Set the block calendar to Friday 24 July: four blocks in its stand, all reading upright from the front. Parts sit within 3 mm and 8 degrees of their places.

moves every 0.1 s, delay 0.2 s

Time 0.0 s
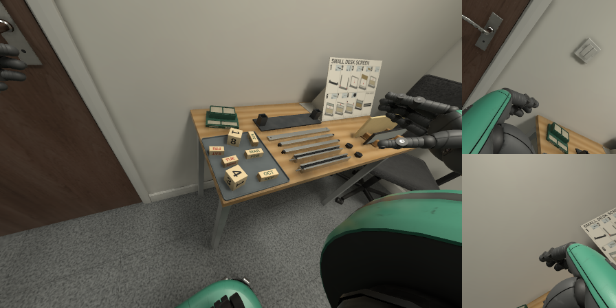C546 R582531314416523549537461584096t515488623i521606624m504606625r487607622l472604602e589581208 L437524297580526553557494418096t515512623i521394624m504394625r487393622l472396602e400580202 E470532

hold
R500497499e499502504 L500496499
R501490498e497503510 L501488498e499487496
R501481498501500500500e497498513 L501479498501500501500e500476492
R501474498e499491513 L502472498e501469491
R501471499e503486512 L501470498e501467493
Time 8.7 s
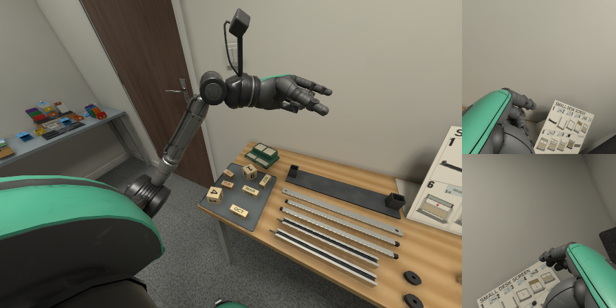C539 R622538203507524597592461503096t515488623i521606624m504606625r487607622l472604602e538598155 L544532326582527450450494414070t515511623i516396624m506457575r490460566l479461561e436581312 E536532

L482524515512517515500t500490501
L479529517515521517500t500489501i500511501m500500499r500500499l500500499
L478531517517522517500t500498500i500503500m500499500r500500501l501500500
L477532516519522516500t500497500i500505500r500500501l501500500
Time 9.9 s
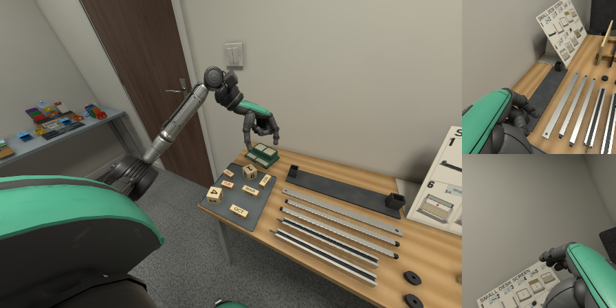C539 R622538203507524597592461503096t515488623i521606624m504606625r487607622l472604602e538598155 L515571344505594465402498478046t515494624i515411626m506456575r490460566l478461560e428568318 E536532

L475535513525522501500
L474535513525522499500
L473535513525522497500
L472535512525522495500
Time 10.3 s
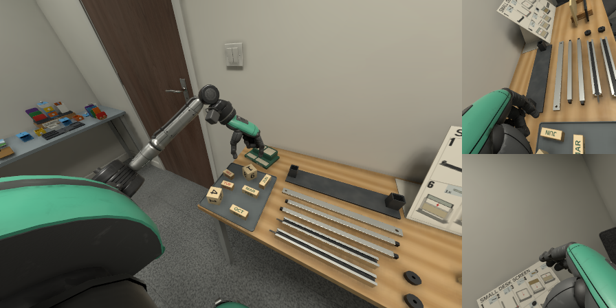C539 R622538203507524597592461503096t515488623i521606624m504606625r487607622l472604602e538598155 L504586351498600500400498509046t515495624i515411626m506456575r490460566l479461560e418569312 E536532

L471536512524522493500
L471537513523522492500e476512467
L471538514523522490500
L470538515522521489500
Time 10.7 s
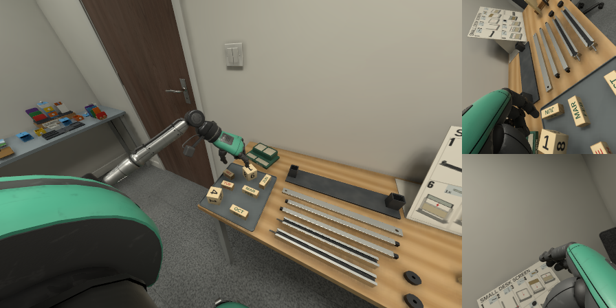C539 R622538203507524597592461503096t515488623i521606624m504606625r487607622l472604602e538598155 L493601358513594532408500539046t515495624i515411626m506456575r490460566l479461560e406571300 E536532

L470538515521521488500
L473534514518519488500
L480527510513515490500
L487517507509510493500
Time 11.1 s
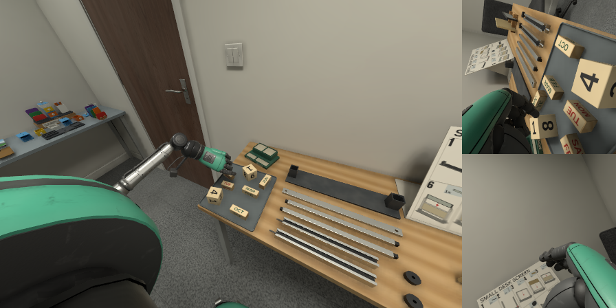C539 R622538203507524597592461503096t515488623i521606624m504606625r487607622l472604602e538599155 L482615364541577549423501564046t515495624i515411626m506456575r490460566l479461560e404581288 E536532

L495508504
L499502501
hold
hold
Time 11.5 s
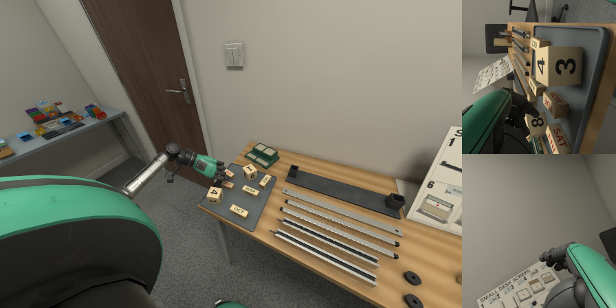C539 R622538203507524597592461503096t515488623i521606624m504606625r487607622l472604602e538598155 L479620366550570550429500570046t515495624i515411626m506456575r490460566l479461560e406584286 E536532

L504507505t500497500i500503500
L508515509t500495500m500500499r500500499
L510518511t500497500i500501500m500501500r500500499
L510516510t500495500i500504500r499500500
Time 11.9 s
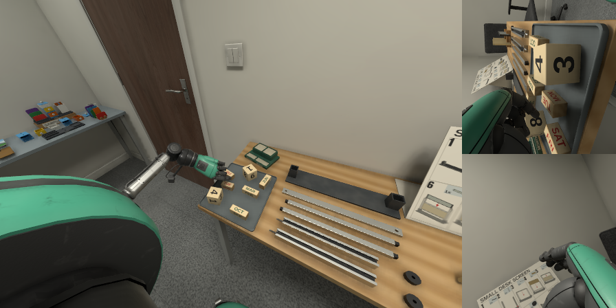C539 R622538203507524597592461503096t515488623i521606624m504606625r487607622l472604602e538599155 L481623368550571550429500570043t515492624i515414626m506456574r490460566l479461560e408584288 E536532

L506509506t500495500r500500501
L502503502
Lt500496500i500504500
Lt500497500i500504500
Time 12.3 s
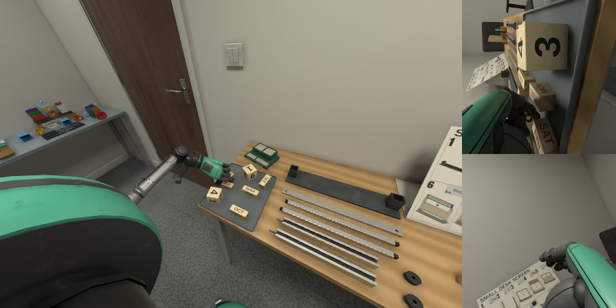C539 R622538203507524597592461503096t515488623i521606624m504606625r487607622l472604602e538598155 L483627370550571550429500570035t515487624i515417626m506457575r490460566l479461560e411586290 E536532

Lt500497500i500504500
Lt500497500i500505500
Li500503500r500500499
Lt500492499i501508499m500500498r500500497l500500498
L500498500t501486498i502513498m500500497
L500490500t501486498i502513498m500500497r500500497l501500497
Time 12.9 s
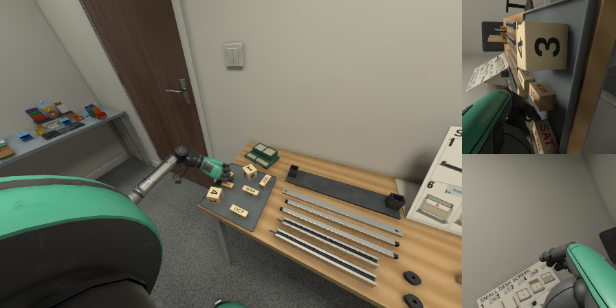C539 R622538203507524597592461503096t515488623i521606624m504606625r487607622l472604602e538599155 L483627370550571550429500570031t515485624i515421626m506457574r490460566l479461559e411586290 E536532

L501481501499498501500t501484498i501515498m500500497r500500497
L505476504495489504500m500500497r500500497l501499497
L510476506492480506500m500500497r500500497
L513482508489474507500m500500497r500500497l500500498
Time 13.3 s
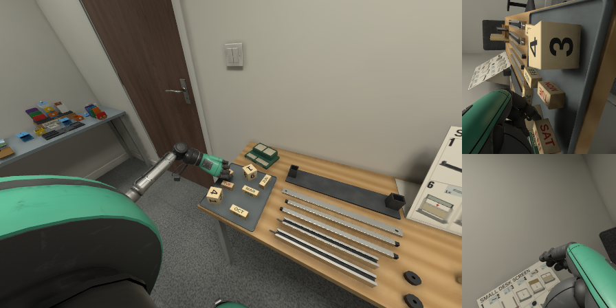C539 R622538203507524597592461503096t515488623i521606624m504606625r487607622l472604602e538599155 L484621371545573551425500566029t515484624i515422626m506457570r490460562l479461556e410584291 E536532

L513490510487471507500m500500497r500500497l500500498
L513495511485469505500
L513498511485469504500m500500497r500499498l500499498
L512499511485469502500
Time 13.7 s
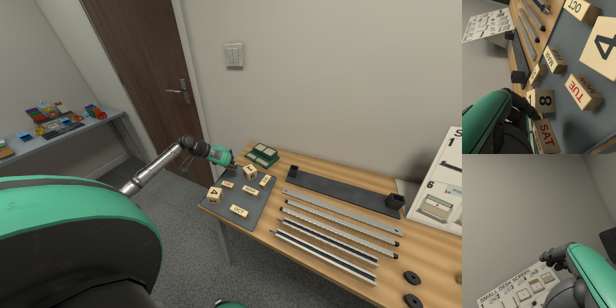C539 R622538203507524597592461503096t515488623i521606624m504606625r487607622l472604602e538598155 L488616375516586549405500531029t515483624i515422626m506457566r490460558l479460553e409580295 E536532

L512498512485469500500
L512499512484469499500m500499498r499499499l500499499
L511499513484469497500
L510499513485469495500
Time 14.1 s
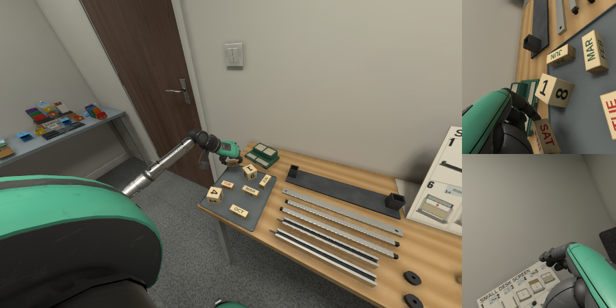C539 R622538203507524597592461503096t515488623i521606624m504606625r487607622l472604602e538598155 L492617380496595532401500488029t515483624i515422626m506457564r490459557l479459552e416580302 E536532

L510499512486469494500m500499499r500498499
L510499512486470493500
L509499512487470491500
L508500512488469490500
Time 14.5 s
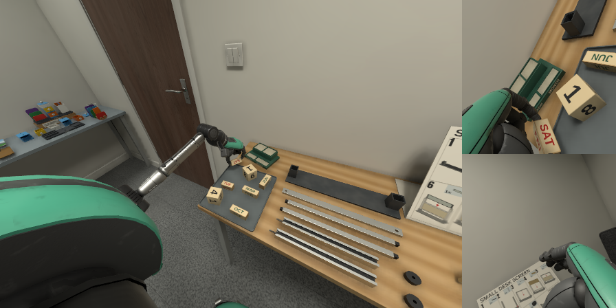C539 R622538203507524597592461503096t515488623i521606624m504606625r487607622l472604602e538598155 L497616385495600506418500442030t515483624i515422626m506455562r490457556l478458551e425583305 E536532

L508500512490469489500
L508500512491470488500
L507500510492470486500
L507500510494469486500
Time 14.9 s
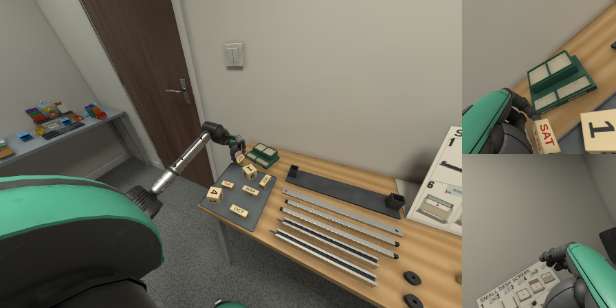C539 R622538203507524597592461503096t515488623i521606624m504606625r487607622l472604602e538598155 L500617388510599493446500416030t515483624i515422626m506455562r490457556l478458551e433586306 E536532

L507500509495469485500
L507500509497470485500
L507501509499470485500
L508501508501469485500
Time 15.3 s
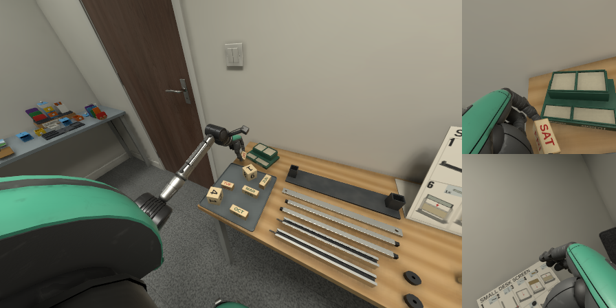C539 R622538203507524597592461503096t515488623i521606624m504606625r487607622l472604602e538598155 L504617393536593497492500400030t515483624i515422626m506455562r490457556l478458551e438592302 E536532

L508501508502469484500
L509502507503470485500
L509501507505470485500
L510502506507470487500
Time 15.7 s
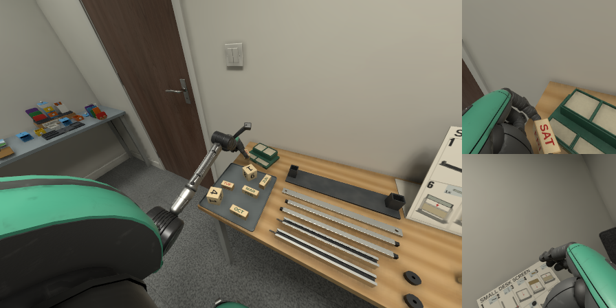C539 R622538203507524597592461503096t515488623i521606624m504606625r487607622l472604602e538598155 L508617397551585516530500405030t515483624i515422626m506455562r490457556l478458551e448598295 E536532

L509504505507472488500e523507487
L508506504506479491500e508502497
L505508503505487495500e500500502
L502506502503494498500e499499502
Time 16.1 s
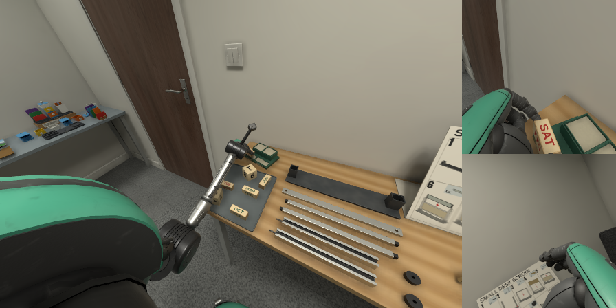C539 R622538203507524597592461503096t515488623i521606624m504606625r487607622l472604602e538598155 L511618400553573543563500423030t515483624i515422626m506455562r490457556l478458551e456601290 E536532

hold
hold
hold
L500500500
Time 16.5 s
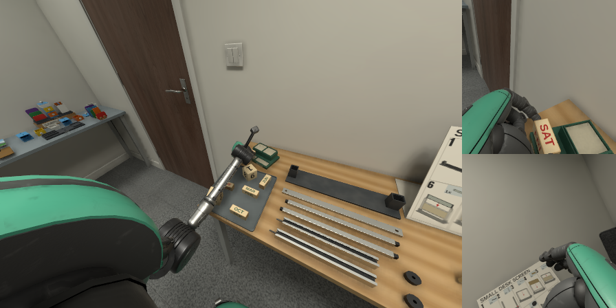C539 R622538203507524597592461503096t515488623i521606624m504606625r487607622l472604602e538598155 L512619401552571548568501426030t515483624i515422626m506455562r490457556l478458551e456601290 E536532

L502501500499500500500
L503503500
L504504500
L504504500
L503504500499499500500
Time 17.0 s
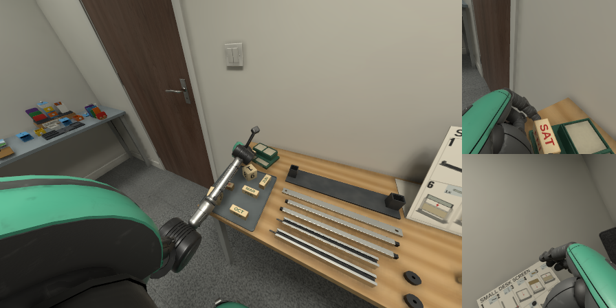C539 R622538203507524597592461503096t515488623i521606624m504606625r487607622l472604602e538598155 L513620401552571547568500426030t515483624i515422626m506455562r490457556l478458551e457601290 E536532

L502505500
L501506500
L500505500
L499503499
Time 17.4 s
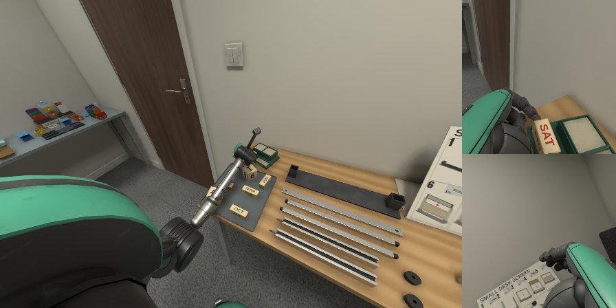C539 R622538203507524597592461503096t515488623i521606624m504606625r487607622l472604602e538598155 L514622401551572547568500427030t515483624i515422626m506455562r490457556l478458551e458601290 E536532

hold
L500501500
hold
hold
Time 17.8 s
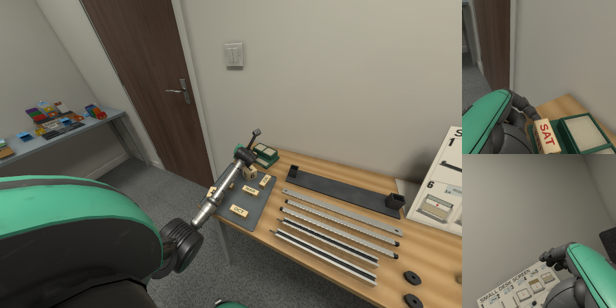C539 R622538203507524597592461503096t515488623i521606624m504606625r487607622l472604602e538598155 L514623401551572547568499427030t516483624i515422626m506455562r490457556l478458551e458601290 E536532

Lt500491499i501509499
Lt500498500i500502500
Lt500501500i500499500
Lt500501500i500499500
Lt500502500i500498500
Lt500502500i500498500
Lt499506500i500495500m500501503r500502502l500501502
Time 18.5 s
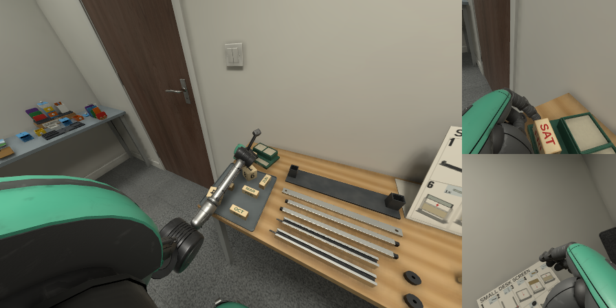C539 R622538203507524597592461503096t515488623i521606624m504606625r487607622l472604602e538598155 L514624401551572547568499427034t517486625i515419626m506455562r490457556l478458551e458601290 E536532

Lt499505500i500497500m500502507r500503504l501503503
Lm500501509r500502506l500502505
Lm500501507
Lm500500505r500500503l500500502
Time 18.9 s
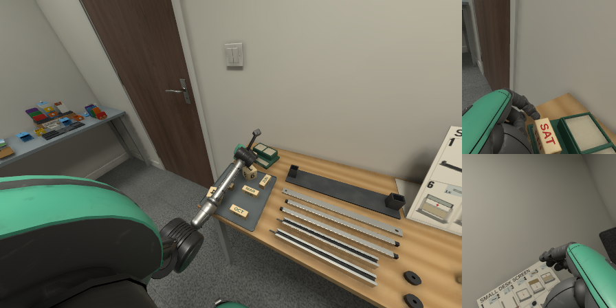C539 R622538203507524597592461503096t515488623i521606624m504606625r487607622l472604602e538598155 L514623401551572547568499427039t516491625i515416626m506457569r490460560l479461554e458601290 E536532

Lr500500502l501500502
Lr500500502
Lr500500502
Lr500500502l500500502
L500497500m500500501r500500502
L500490500
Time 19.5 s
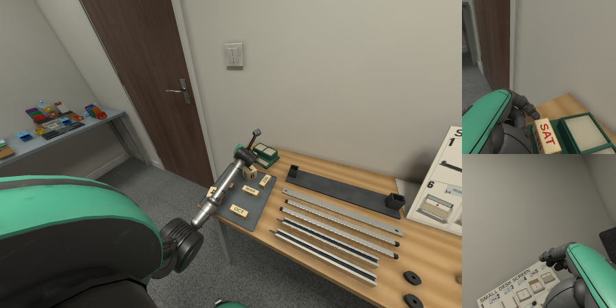C539 R622538203507524597592461503096t515488623i521606624m504606625r487607622l472604602e538598155 L514623401551572547568499427040t516491625i515416626m506457574r490460564l479461558e458601290 E536532

L500481499500501501500
L500471498500505503500
L500466495500510506500t499496500i500504500
L501471491501518512500t499491500i500509500e478495511
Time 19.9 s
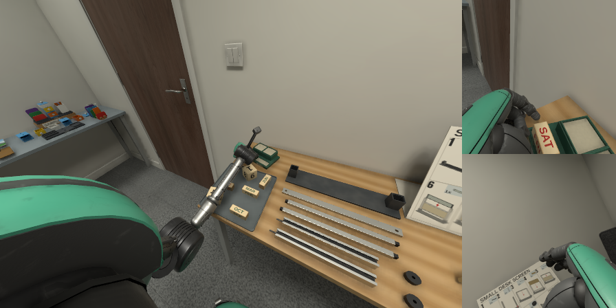C539 R622538203507524597592461503096t515488623i521606624m504606625r487607622l472604602e538598155 L514617400551573546566501425040t516491625i515416626m506457574r490460566l478461559e458600291 E536532

L502482487502524516500t500497500i501502500e470494511
L502492485503527518500t500501500i500501500
L502496484505528518500t500498500i500504500
L503498483507527518500
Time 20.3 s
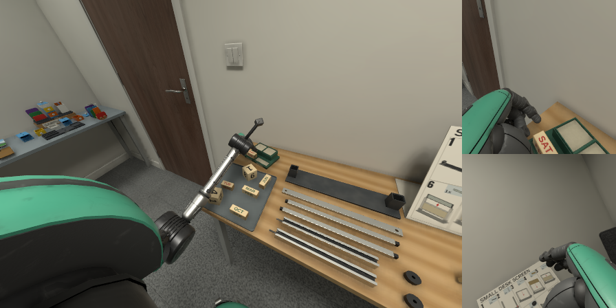C539 R622538203507524597592461503096t515488623i521606624m504606625r487607622l472604602e538598155 L514608396548581534544512411032t515486625i515421626m506457574r490460566l478461559e448598295 E536532

L503499482509527517500t500496500
L503499482511527516500i500503500
L503500481512527515500t501493499i501508499m500500499r500500499l501500499
L502500481512527514500t500497500i500500499m500499500r500500501l501500500
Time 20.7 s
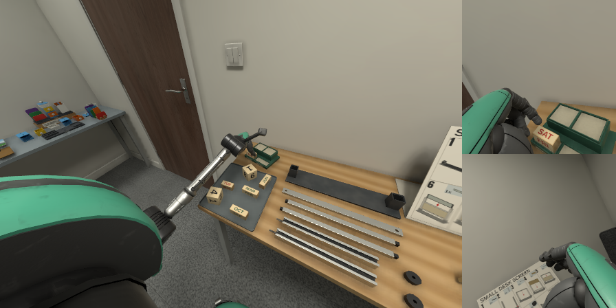C539 R622538203507524597592461503096t515488623i521606624m504606625r487607622l472604602e538598155 L515608389538589527502528404028t515484625i515425626m506457574r490460566l478461559e434594297 E536532

L502500480512527514500i500498500r500500501e464476508
L502499479512528513500r500500501l500500501
L503499479512528512500
L502500479512528512500
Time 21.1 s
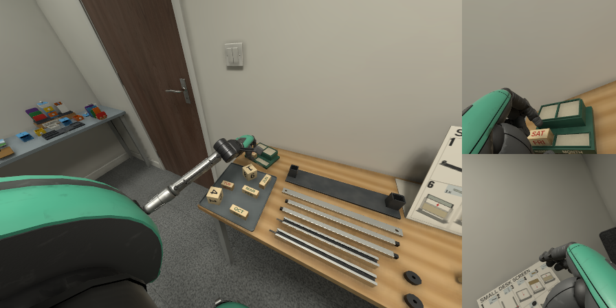C539 R622538203507524597592461503096t515488623i521606624m504606625r487607622l472604602e538598155 L516608379529591530455541421025t515481625i515426625m506456574r490460566l479461559e420585299 E536532

L503499479511528512500
L503499480511528513500
L502499480512528513500
L501500480513528513500
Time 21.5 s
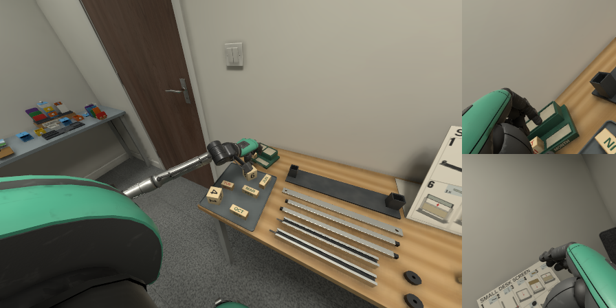C539 R622538203507524597592461503096t515488623i521606624m504606625r487607622l472604602e538598155 L517608372526591533425541448025t515481625i515425626m506456574r490460566l479461560e410571305 E536532

L501500481513527513500
L502499481514527513500
L502499481515527512500
L502500482516527511500
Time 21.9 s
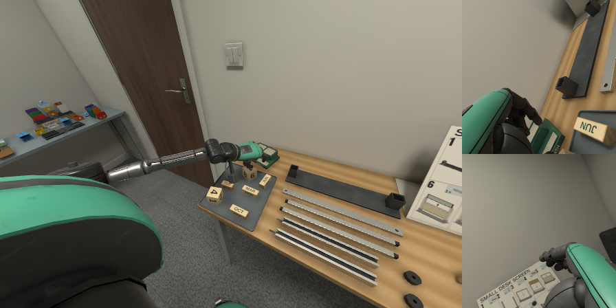C539 R622538203507524597592461503096t515488623i521606624m504606625r487607622l472604602e538598155 L517608364523588540405530489025t515481625i515425626m506456574r490460566l479461560e407558309 E536532

L501501482517526509500
L501502482518527507500
L500508483518527505500
L500518485517525503500
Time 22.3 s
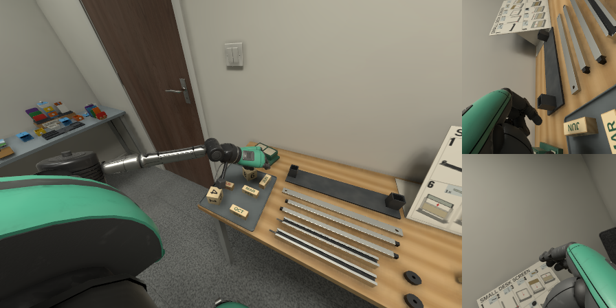C539 R622538203507524597592461503096t515488623i521606624m504606625r487607622l472604602e538598155 L518608356528581551406514531025t515481625i515425626m506456574r490460566l479461560e406554310 E536532

L500526488514520501500
L500528493508512500500
L500522498
L500512500
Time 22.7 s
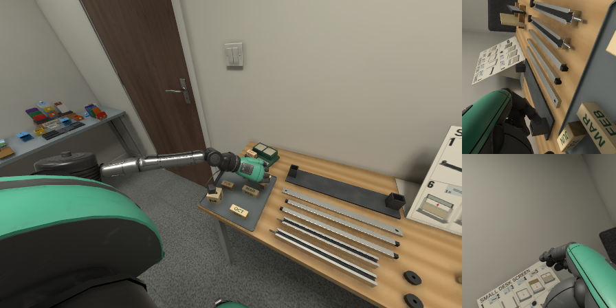C539 R622538203507524597592461503096t515488623i521606624m504606625r487607622l472604602e538598155 L519616351543571556420501560025t515481625i515425626m506456574r490460566l479461560e406557309 E536532

hold
hold
hold
hold
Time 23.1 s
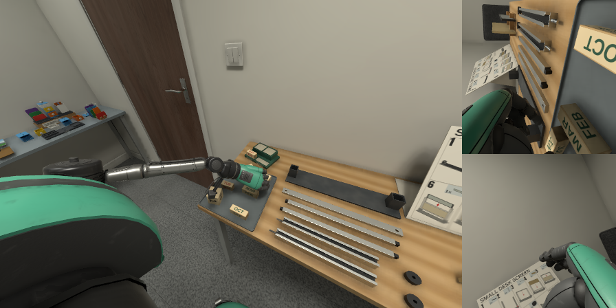C539 R622538203507524597592461503096t515488623i521606624m504606625r487607622l472604602e538598155 L519620351544570556421501562025t515481625i515425626m506456574r490460566l479461560e407559309 E536532

Le500509495
L501499500e500518491
Le500523488
L500500500e501524487
Le503526484
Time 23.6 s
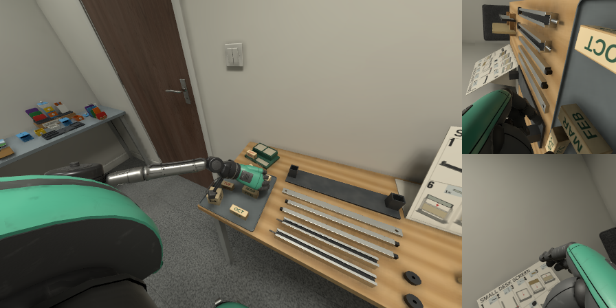C539 R622538203507524597592461503096t515488623i521606624m504606625r487607622l472604602e538598155 L519620351544570556421501562025t515481625i515425626m506456574r490460566l479461560e407565306 E536532

Le505529482
Le508531480
Le511533479
Le515533477
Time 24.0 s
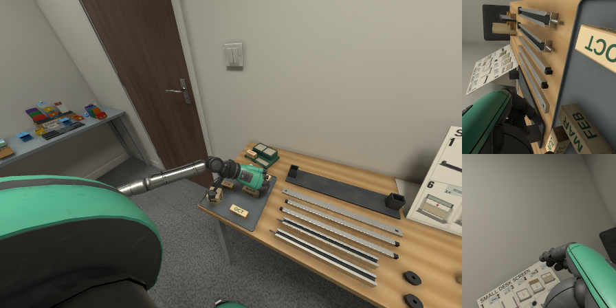C539 R622538203507524597592461503096t515488623i521606624m504606625r487607622l472604602e538598155 L519620351544570556421501562025t515481625i515425626m506456574r490460566l479461560e409577298 E536532

Le516531478
L500500500
hold
hold
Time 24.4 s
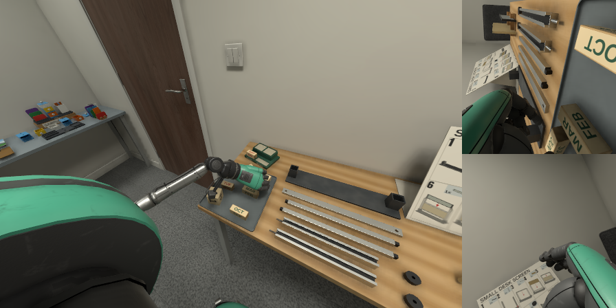C539 R622538203507524597592461503096t515488623i521606624m504606625r487607622l472604602e538599155 L519620351544570556421501562025t515481625i515425626m506456574r490460566l479461560e414588291 E536532

hold
L503506505500500501500t500498500i500501500
L506513510500499501500t500493499i500506499m500500499r500500499l500500499
L508515512t500497500i500502500m500501500l501500500
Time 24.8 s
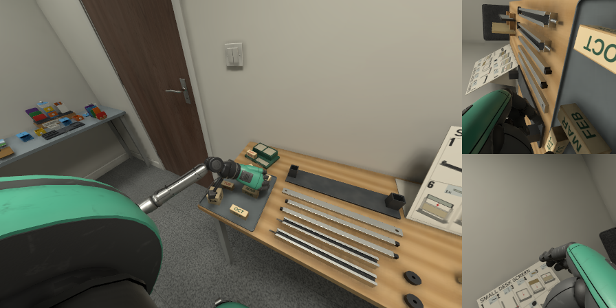C539 R622538203507524597592461503096t515488623i521606624m504606625r487607622l472604602e538598155 L519621352544570556421500562025t515480625i515426626m506456574r490460566l479461560e415588291 E536532

L507513510t500495500i500505500l501500500
L504508506t500496500i500504500m500500501l500500501
hold
Lt500496500i500505500
